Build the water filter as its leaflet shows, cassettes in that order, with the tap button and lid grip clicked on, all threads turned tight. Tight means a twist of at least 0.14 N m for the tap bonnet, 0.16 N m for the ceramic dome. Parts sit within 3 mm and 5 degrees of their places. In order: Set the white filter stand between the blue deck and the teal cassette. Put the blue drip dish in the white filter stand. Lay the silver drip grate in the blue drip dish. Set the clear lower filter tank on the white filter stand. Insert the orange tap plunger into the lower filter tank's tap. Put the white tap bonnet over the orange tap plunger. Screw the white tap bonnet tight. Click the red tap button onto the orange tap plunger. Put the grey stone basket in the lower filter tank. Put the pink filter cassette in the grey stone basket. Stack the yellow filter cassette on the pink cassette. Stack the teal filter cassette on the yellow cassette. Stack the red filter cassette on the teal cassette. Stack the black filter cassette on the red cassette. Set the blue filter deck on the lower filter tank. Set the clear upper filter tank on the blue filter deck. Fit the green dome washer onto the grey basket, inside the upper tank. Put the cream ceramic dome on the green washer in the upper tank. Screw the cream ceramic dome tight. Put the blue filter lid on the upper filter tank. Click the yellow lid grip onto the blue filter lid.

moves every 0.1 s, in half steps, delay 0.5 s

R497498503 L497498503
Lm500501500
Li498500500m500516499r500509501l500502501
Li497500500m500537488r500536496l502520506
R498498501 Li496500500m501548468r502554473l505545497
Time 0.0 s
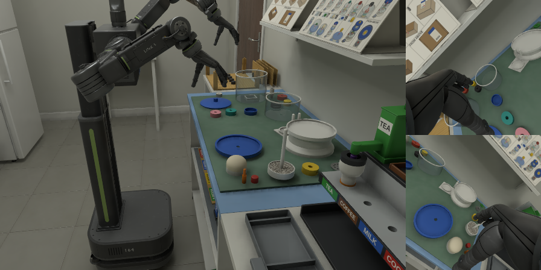C526 R503572500500600500599500513081t513490603i518589604m503590605r489590602l476588586e419560469 L525557609500600500401500487080t513510603i518411604m503410605r489410602l476412586e460503670

Li497500500m502537463r502545457l506552474
L498500501i498500500m502517472r502522461l504535460
Lr501504479
Lm500501494l500501487
Lm500500496l501500498
Rm500499500 Lr500499497l500499498
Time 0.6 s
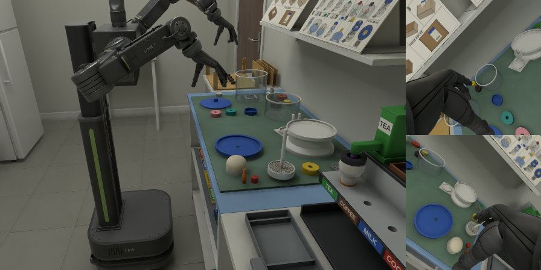C526 R503572500500600500599500513081t513490603i518589604m503590605r489590602l476588586e419560469 L525557609500600500401500487063t513510603i514411604m504459578r491463579l480456584e460503670

Ri498500500m500484499r500491501l500498501 Lr500500498l501500498
Ri496500500m500463488r500464495l502480506 Lr500500498
Ri496500500m501452468r502446473l505455497 Lr500500499l500500499
Ri497500500m502463463r502455456l506448474
Rm502483472l504466460
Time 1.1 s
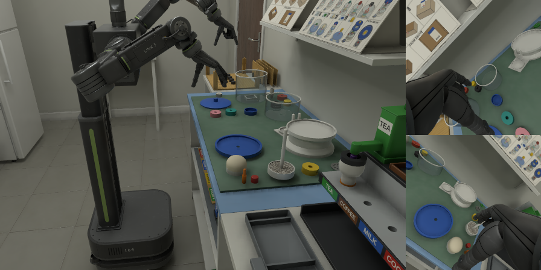C526 R503572500500600500599500513081t513490603i518589604m503589605r489590602l476588586e419560469 L525557609500600500401500487061t513511603i513411604m505463563r492467558l482468553e460503670

Rr501496480l502488467
Rm500498494l500499487
Rm500500496r500501495l500500495
R502496514497498499500t500506501i500495501
R508492531497492497500t500511501i500489501
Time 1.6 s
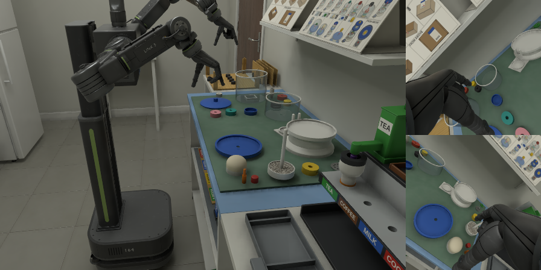C526 R503572500500600500599500513061t513490603i513589604m505537569r491533564l482533566e419560469 L525557609500600500401500487061t513511603i513411604m505463563r492466556l482468550e460503670

R517486553494488495500t500512501i500488501
R525482574491482492500t500513500i500487500e557486501 Le501500497
R533478592489478491500t500512500i500487500e573476505
R537476606486474490500t500513500i500487500e584464507
R540474615486472488500t500513500i500488500e588450514
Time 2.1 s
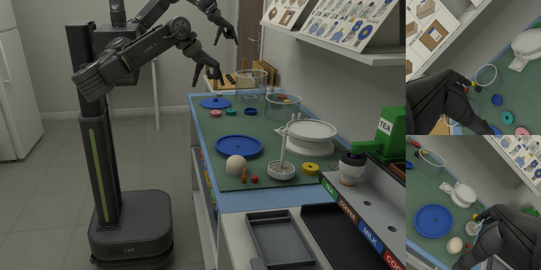C526 R504572501500600500599500514053t513495604i513583605m505537563r492534556l482532550e420560469 L525557609500600500401500487061t513511603i513411604m505463563r492466556l482468550e460503670

R541472619486472488500t500511500i500495500e586438521
R538472614488472487500i500495500e579430526
R534476603490474487500t500502500i500496500e568428529
R527480586490478488500i500498500e553434528
R521482569493482490500t501512497i501487497m500500498r500500499l500501499
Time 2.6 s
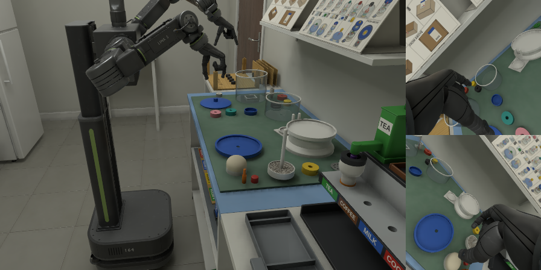C526 R511568518506600492596496528024t513514605i513564605m505537563r492534555l482532550e434555470 L525557609500600500401500487061t513511603i513411604m505463563r492466556l482468550e460503670

R515486548t500501500i499499500m500500499r500500501l500501500
Rt501509498i501491498m500500499r500500499l501500499
Rt499495501i499506501m500500501r500500501l501500501
hold
R497498503l500500501
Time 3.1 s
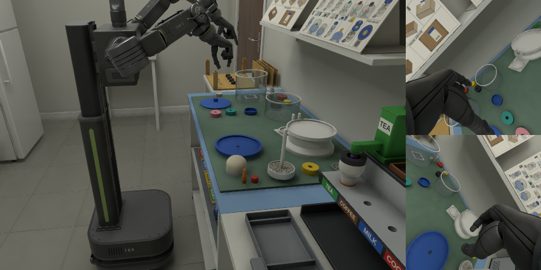C526 R519563537516598486589492545013t513521604i513557605m505537562r492534555l482533550e447541475 L525557609500600500401500487061t513511603i513411604m505463563r492466556l482468550e460503670

hold
L497498503
hold
hold
R495498504
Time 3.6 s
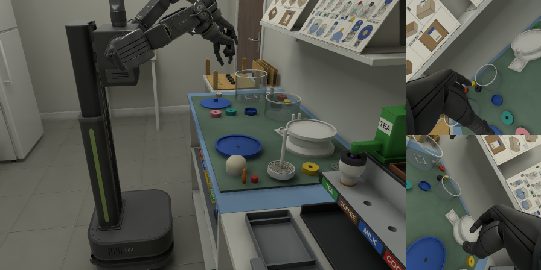C526 R520563540517597486588491547013t513521604i513558605m505537562r492534556l482533550e449539476 L525557608500600500401500487061t513511603i513411604m505463563r492466556l482468550e460503670

R495496504
hold
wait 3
B501497496
B504489487
B507477474
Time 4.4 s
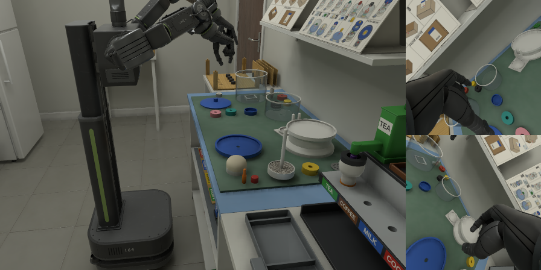C526 R520562541517597486588491547014t512521604i513558605m505537562r492534556l482533550e449539476 L525557609500600500401500487061t513511603i513411604m505463563r492466556l482468550e460503670

B511465461
B514455450
B516447441
B516442435
B517439431
B517439431
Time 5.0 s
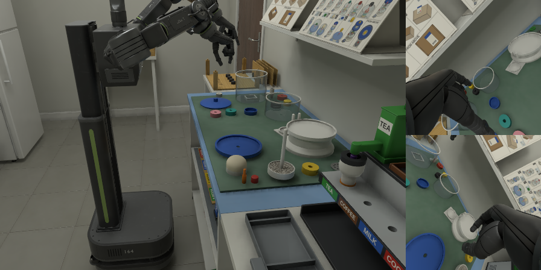C526 R519562531517597484590491542014t512521604i513558605m505537562r492534556l482533550e444539465 L528557598500600499400500492061t513511603i513411604m505463563r492466556l482468550e469503657

B516442434
B515446439
B514453447
B511462457
B508473469
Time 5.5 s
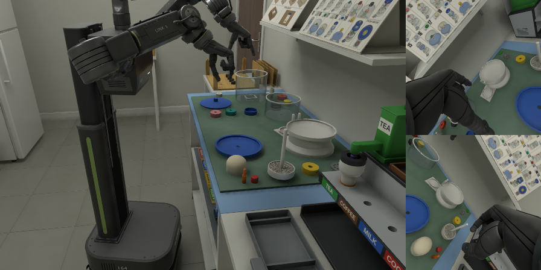C526 R512562475513597482597491521014t512521604i513558605m505537562r492534556l482533550e423539429 L535557539500600500401500515061t513511603i513411604m505463563r492466556l482468550e491503610

B505485482
hold
hold
hold
hold
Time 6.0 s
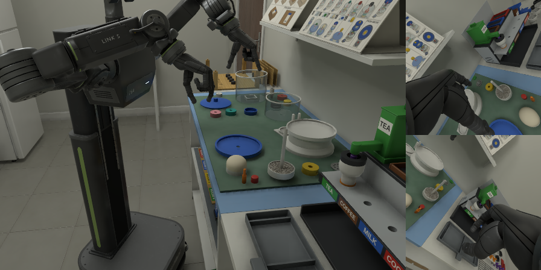C526 R495563430509598480600491502014t512521604i513558605m505537562r492534556l482533550e402539405 L530557488500600501406500533061t513511603i513411604m505463563r492466556l482468550e501503572

hold
hold
hold
R500498506
hold
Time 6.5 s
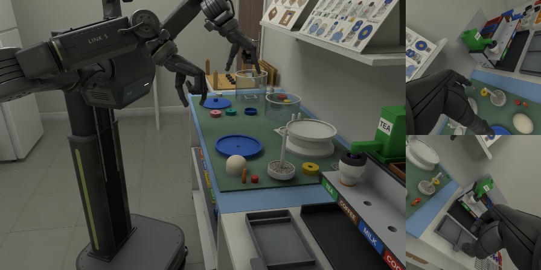C526 R494562428509597479600491500014t512521604i513558605m505537562r492534556l482533550e401539404 L530557486500600500406500535061t513511603i513411604m505463563r492466556l482468550e501503569

hold
hold
hold
R499504503e502504499 L499504503e502508499
R499516504e502516499 L499516504e502520499
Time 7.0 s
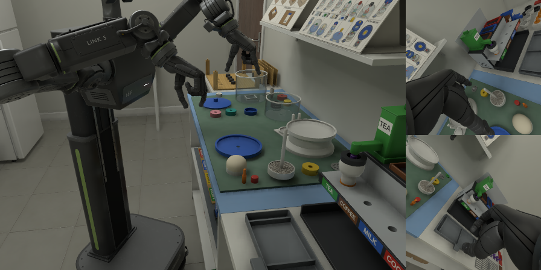C526 R493562427509597479600491500014t512521604i513558605m505537562r492534556l482533550e401539404 L530557485500600500406500535061t513511603i513411604m505463563r492466556l482468550e501503569

R499532504e502534499 L499534504e502536499
R499548503e502548499 L499550504e501550497
R499564503e500558500 L499564503e503560497
R499566503e500562500 L499566503e503562497
R499562503e500560500 L499564503e503562497
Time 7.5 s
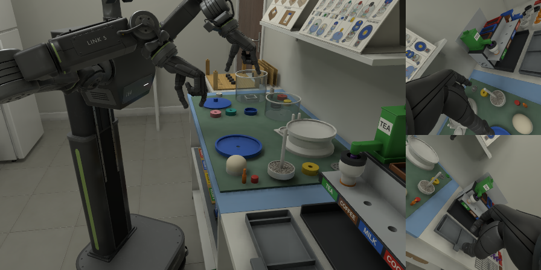C526 R493563427509597479600491500014t512521604i513558605m505537562r492534556l482533550e400540404 L530557484500600500406500535061t513511603i513411604m505463563r492466556l482468550e501504569

R499558503e502558499 L497558503e501560497
R497558503e502558499 L497558503e501560497
R497558503e502558499 L497558503e501560497
R499556503e502556499 L499556503e501558497
R499554504e502554499 L499554503e501556497
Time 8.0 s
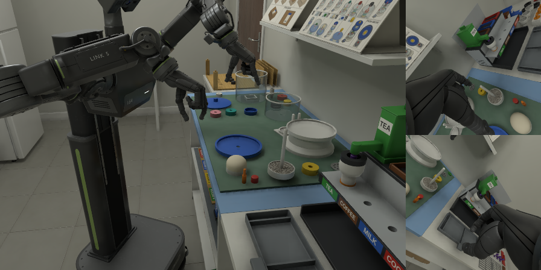C526 R493574427509597479600491500014t512521604i513558605m505537562r492534556l482533550e400550403 L530568484500600500406500535061t513511603i513411604m505463563r492466556l482468550e502514569

R499550504e503552501 L499550504e500554500
R499552504e502554499 L499554504e502556499
R499550503e502554499 L499552504e500556500
R499548503e503552501 L499548503e499556498
R499538503e503548501 L499538503e497552499
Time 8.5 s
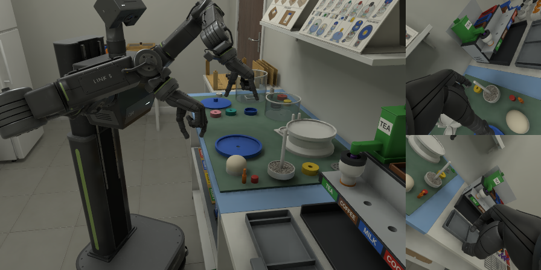C526 R493585427509597479600491500014t512521604i513558605m505537562r492534556l482533550e400562403 L530580485500600500406500535061t513511603i513411604m505463563r492466556l482468550e502525569

R499524503 L499524503
L499510503
hold
hold
R496478501 L512504513503506497500t500498501i500502501
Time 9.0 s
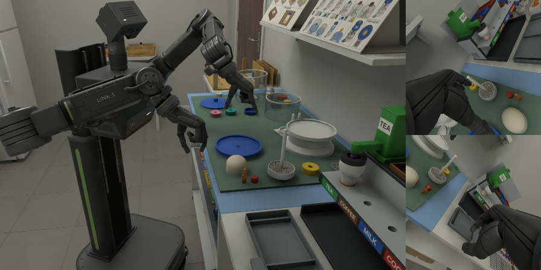C526 R493595427509597479600491500014t512521604i513558605m505537562r492534556l482533550e400572403 L530590485500600500406500535061t513511603i513411604m505463563r492466556l482468550e501536569

R493454498500502500500 L527508527506514494500t500493501i500507501
R485426492497506499500 L547514542510522491500t500488501i500511501
R475410481496512499500e488466510 L559516555513530490500t500488501i500511501
R455404462493520498500e471468513 L571520566515536487500i500513500
R436412442489526497500e448472516 L579522572516540483500i500513500
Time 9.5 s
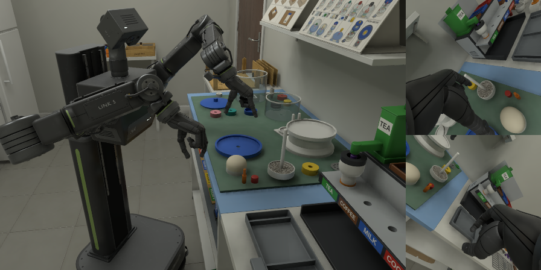C526 R493597427509597479600491500014t512521604i513558605m505537562r492534556l482533550e401574404 L530592485500600501407500536060t513510603i513411604m505463563r492466556l482468550e501538569

R420440426486530496500e428488516 L582522575515542481500t500497498i500511500
R416472419482530495500e416502518 L581522573515540481500t500493499i500512500
R432510431482518495500e428528510 L574520569513538481500t500490500i500505500
R458540452482504495500e453558498 L568520563511534482500t500489500i500505500
R482562470482490497500e483588486 L562518556509530482500t500489500i500503500
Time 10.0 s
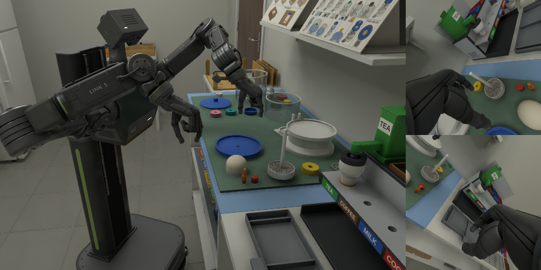C526 R488581421508597476599490492014t512521604i513558605m505537562r492534556l482533550e397569406 L542595495508599508416503554037t513496605i513430605m505463563r492466556l482468550e506543579

R508576493482476497500e512610477 L567520559509532481500t500497500i500506499
R532582515484464497500e535624479 L573522567508536479500t501482496i502522494m500500498r500500498l500499498e506540559
R551582535486456496500e541606483 L582524575507540477500t499497500i499500500m500500499r500500499l500499500e505546563
R561578548488452495500e531570490 L586524582507542475500t500488497i501508498l500500499
R568574556490450495500e527546494 L587524584506544473500t499505501i498489502m500500501r500500501l500500501
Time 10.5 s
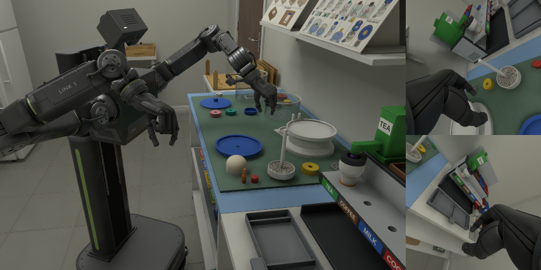C526 R476582408509593464597484483014t512521604i513558605m505537562r492534556l482533550e385576407 L557599508523596513433507574020t513484605i513440606m505463563r492466556l482468550e509550591

R572570561492450494500e547554496 L588524586504544472500
R578564568491448492500 L589526585502544472500i499492502
R584560574493448492500 L591526585502544472500t500503501
R590554581493448492500 L591528585499544471500
R594548588493450492500 L592528587497544471500
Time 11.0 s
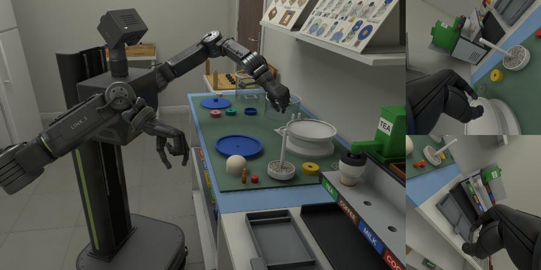C526 R486598413521589460598482512014t512521604i513558605m505537562r492534556l482533550e390595403 L574604521541591509456511589003t513473603i514450604m505463562r492466555l482467549e510558603

R599538595493452492500 L590528587495544470500
R601528601495456489500 L590532587493544471500
R600514605495462489500 L582536581494542473500
R597502608496470489500 L572540570492540475500
R595490609496476489500e626518547 L557542554493534477500
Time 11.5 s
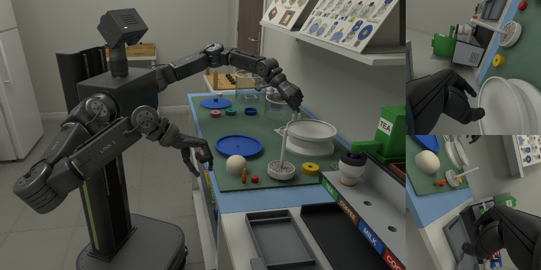C526 R503610427538586466587479545014t512521604i513558605m505537562r492534556l482533550e406611404 L592609536556582494487516598014t512479605i513442606m505463562r492466556l482467550e512574612

R593480609496482489500 L539542538492528482500
R593474609496486489500 L522536524494518487500
R591468610496488489500
R591468610496490489500 L502510506
R593468609498492486500
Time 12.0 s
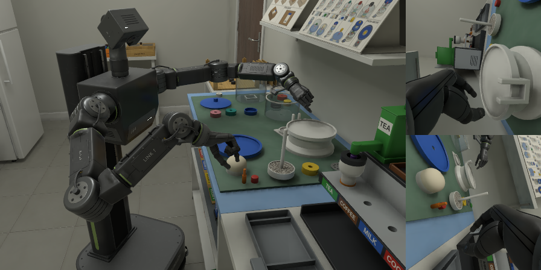C526 R524613447551582474571476566014t512521604i513558605m505537562r492534556l482533550e431621411 L609615550564572473517521596014t512479605i513442606m505463562r492466556l482467550e517591607

R594474607498494486500
R598480606498492486500
R601492601498490486500
R604502598498488486500
R606516593499486484500
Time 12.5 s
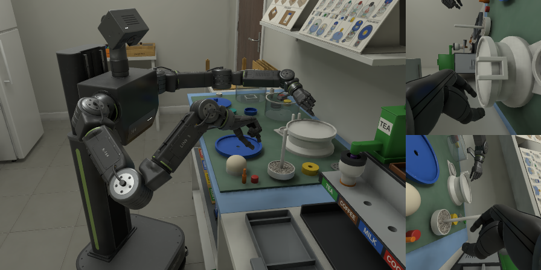C526 R543608469559577477563474573014t512521604i513558605m505537562r492534556l482533550e455620424 L613620553565567466526522594014t512479605i513442606m505463562r492466556l482467550e519595600

R607526588499482484500
R609538581499480484500
R607546575500478485500
R601550567502478485500
R592552559502480487500e537462585
